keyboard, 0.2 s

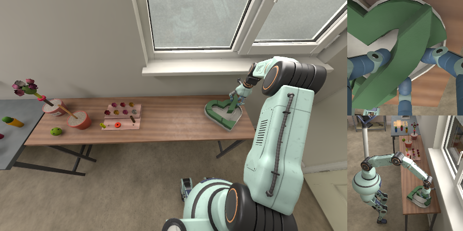R 451 650 534, -1 100 -1, 92 0 -40, 40, tips 0 -28 146, 25 14 146, -23 13 146. Base. Camera 763, 0 84 53, 100 0 0

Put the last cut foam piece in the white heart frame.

> d12 r1 s1 e5 x15
